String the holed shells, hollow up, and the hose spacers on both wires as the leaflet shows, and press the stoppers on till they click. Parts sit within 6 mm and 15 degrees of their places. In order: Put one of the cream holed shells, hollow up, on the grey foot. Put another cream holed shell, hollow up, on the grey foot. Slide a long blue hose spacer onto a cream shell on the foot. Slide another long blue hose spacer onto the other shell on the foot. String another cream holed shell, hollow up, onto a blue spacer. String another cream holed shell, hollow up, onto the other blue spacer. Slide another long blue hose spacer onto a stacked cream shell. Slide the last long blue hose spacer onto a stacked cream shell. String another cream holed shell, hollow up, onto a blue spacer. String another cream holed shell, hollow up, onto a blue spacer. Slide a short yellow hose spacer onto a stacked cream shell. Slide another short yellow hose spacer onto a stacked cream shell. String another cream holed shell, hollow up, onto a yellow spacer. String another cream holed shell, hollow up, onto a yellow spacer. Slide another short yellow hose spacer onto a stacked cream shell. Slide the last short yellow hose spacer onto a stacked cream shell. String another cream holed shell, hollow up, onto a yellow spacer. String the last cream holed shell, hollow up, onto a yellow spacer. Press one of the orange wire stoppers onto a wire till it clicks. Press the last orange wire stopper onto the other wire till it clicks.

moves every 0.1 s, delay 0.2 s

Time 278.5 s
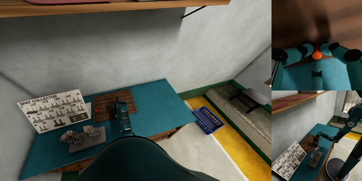C550 R462700346497600507587506451016t500485653i513508653m485509653e497645270

R500481500t500517490i478487484m522488485
R500478500t500522487i473484480m527484480
R500478500t500521488m526485481
R500485500i474485481
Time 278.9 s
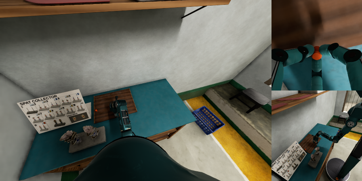C550 R462693346497600507587506451012t500486652i512507652m486508652e497645270

hold
hold
R500500500
R499498499
R495489494
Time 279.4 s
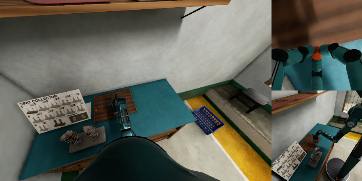C550 R462688346497600507587506451011t500487651i511507652m487508652e497645271

R491479487
R485471480499498500500
R481466474499497501500
R478464471499497501500
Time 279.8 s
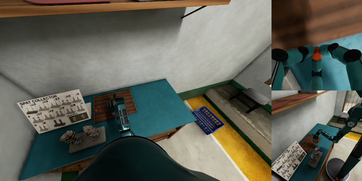C550 R459682342497600507587506451011t500487651i511507652m487508652e496645270

R477464469499497500500
R476465468499495500500
R475467467499494501500
R474468466499494501500
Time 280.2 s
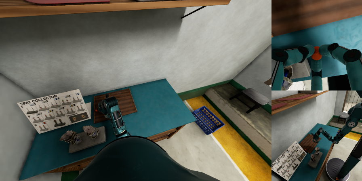C550 R450666329496600506589506456011t500487651i511507652m487508652e493645268

R473470465499494501500
R473473465498493500500
R474476465498492500500
R476481468499493500500
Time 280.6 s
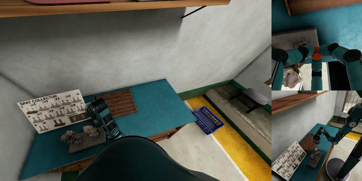C550 R439653314494600505593507464011t500487651i511507652m487508652e487644268

R478486472499494501500
R482491476499494501500
R486495481499495500500
R492499490
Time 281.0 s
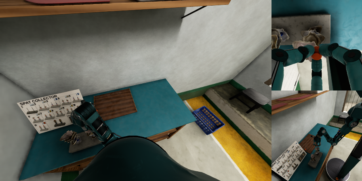C550 R429645301493600503596507473011t500487651i511507652m487508652e479642267

R497500497i474486482
hold
hold
R501507501
R500514500
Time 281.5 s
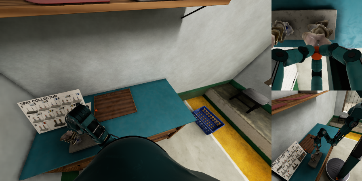C550 R426645297494600503597507476011t500487651i511507652m487508652e477642266

R500513500
R500509500
R500507500
R501506500
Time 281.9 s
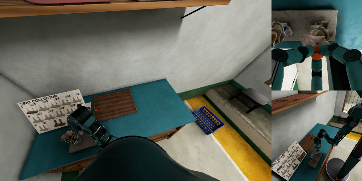C550 R426649297494600502597507476011t500487651i511507652m487508652e479643264

hold
R500501500
hold
hold
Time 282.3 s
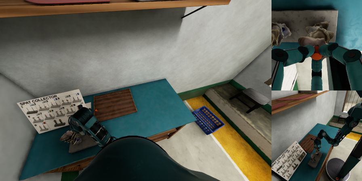C550 R426651297494600502597507476011t500487651i511506652m487508652e481644263

R500502500
R500505500i474487482m527485481
R500507500
R500506500
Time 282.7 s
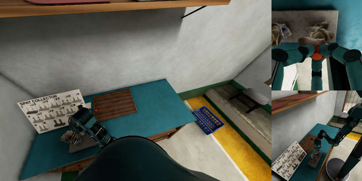C550 R426652297494600502597507476011t500487651i511507652m487508652e481644263

hold
Ri474487482
R500501500i474487482
R500497500i474487482
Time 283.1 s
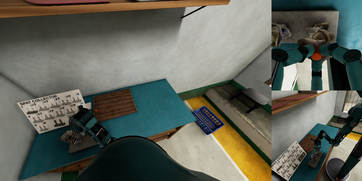C550 R426653297493600503597507476011t500487651i511507652m487508651e481645262

R500497500i474487482
Ri474487482
R501497499i474487482
Ri474487482
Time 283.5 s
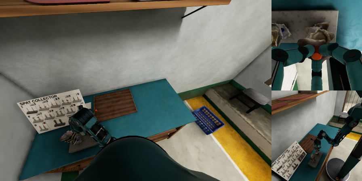C550 R426653297494600502597506476011t500487651i511507652m487508652e482644262

Rt500516492i480490488m521488487
R500498500t500505497i493496496m507496496
R500499500t500499500i501500500m499500500
Rt500499500
R500500499t500499500i501501500m499501500
Rt500498499i501501499m499501499
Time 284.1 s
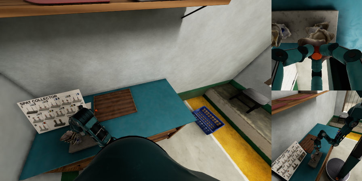C550 R426653297494600502597507476014t500485652i512507652m485508652e481644262

Rt500498499i502501499m498501499
R501500500
R501492500t500499500m500500501
R500480500t500499501i502501501m500500501
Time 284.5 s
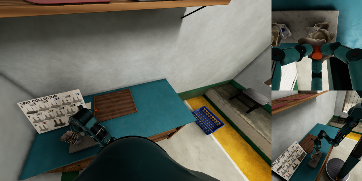C550 R426652297494600502597507476019t500482651i515508652m483510651e481644262

R499470505501501502500t500498501i502501501
R497465512502503504500m499500500
R493475524502506503500
R489496537500508500500t500499500
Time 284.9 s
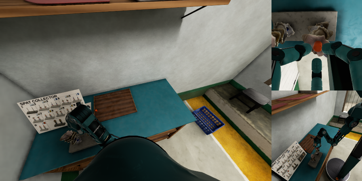C550 R426643298491600504596509475022t500481652i517510652m483510652e477642266

R487514544499509499500
R487525543500509499500
R488531540501508500500
R489533538502507502500
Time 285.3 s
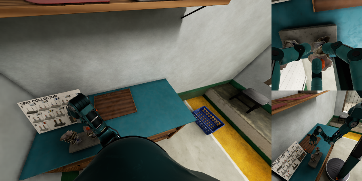C550 R421643314491600505593510464023t500480652i517510652m482510652e473637274

R490534537503507502500
R490536535503507502500
R490538534502506502500
R490539533502505502500
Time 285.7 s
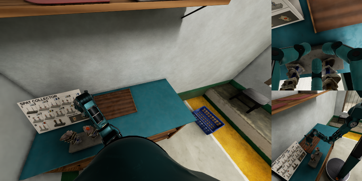C550 R416657330491599507588511455023t500480652i517510652m482510652e474637276

R491540531503505502500
R492540528503505502500
R493538524502504501500
R494534519502504501500
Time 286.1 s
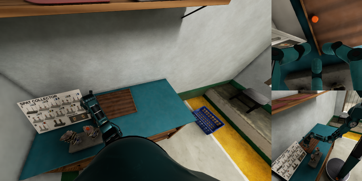C550 R412673344490599510584514448023t500480652i517510652m482510652e474635279

R496529514
R498525510502502501500
R498516506
R499507502
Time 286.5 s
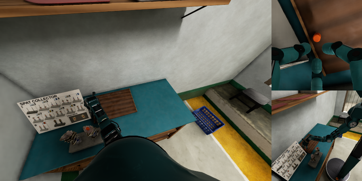C550 R409687352489599512582515444023t500480652i517510652m482510652e472632283

R500501500
hold
hold
R499502501
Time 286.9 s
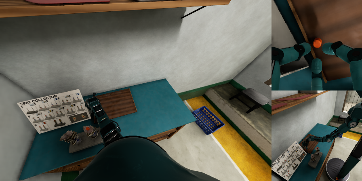C550 R409690353489599513581517444023t500480652i517510652m482510652e471631284

R498505502
R497508503
R498511502
R499515501
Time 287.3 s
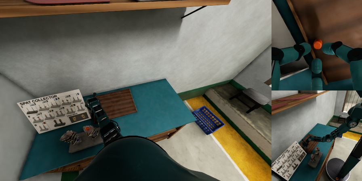C550 R408691354489599513581516444023t500480652i517510652m482510652e471631285

R500519500
R500516500t500504500i496498500m504498500
R500509500
R500504500t500504500i496497500m504498500
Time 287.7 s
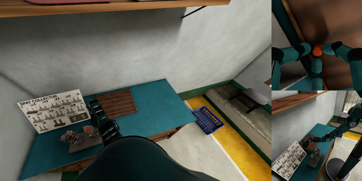C550 R408697354489599513581516444023t500480652i517510652m482510652e469629286

Rt500504500i496497500m504498500
R501498500t500501499i498499499m501499499
R501495500t500509495i488493492m512493493
R500490500t500517491i478487485m522488486
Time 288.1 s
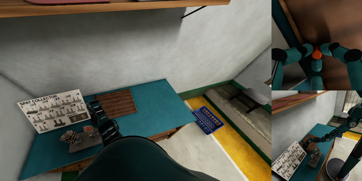C550 R408700354489599513581517444016t500484653i514508653m486508653e469628287

R500483500t500521488i474485480m526485481
R500478500i474485481
R500476500t500519489
R500482500
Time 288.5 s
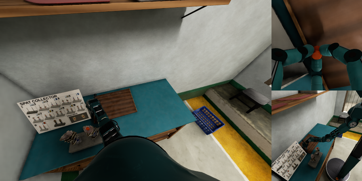C550 R408694354489598513581517444012t500486651i512507651m487507651e470629286

R500492500
hold
R500500500
hold
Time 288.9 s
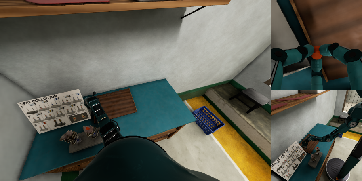C550 R408688354489599513581517444012t500486651i512507651m488507651e470630285

R501494494
R504486485500498500500
R505477475500496499500
R504472468499494499500
R502468464499493499500
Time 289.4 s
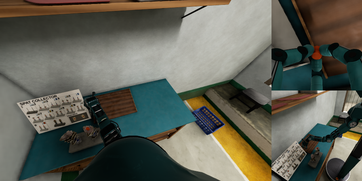C550 R409685351489598513582517445012t500486651i512507651m488507651e472632282

R501467461499493498500
R500467460499492498500
R498468459499491498500
R496468458499490498500
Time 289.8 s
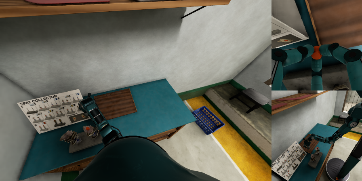C550 R410672336489599512587515453012t500486651i512507651m488507651e475638275

R494469457498489498500
R492470457498489498500
R490471457499488498500
R487474457499487498500
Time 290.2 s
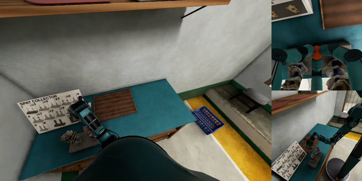C550 R409659318490599510593513465012t500486651i512507651m488507651e473639270

R485477458499487499500
R482483461499488499500
R481489466499489499500
R481495474499490499500
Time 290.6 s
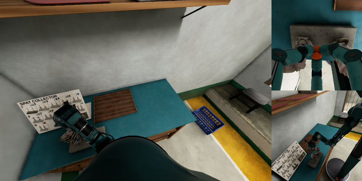C550 R405648302490599508597511480012t500486651i512507651m488507651e467638267

R483500481499492499500
R488502489500496499500
R495500496
R499499499
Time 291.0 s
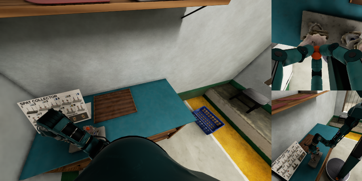C550 R397645289491599506599510496012t500486651i512507651m488507651e462635264

hold
hold
R500505500
R501512500
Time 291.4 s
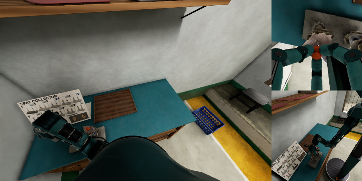C550 R395645287491599506600509498012t500486651i512507651m488507651e461635263

R501514500
R501510500
R500507500
R500506500
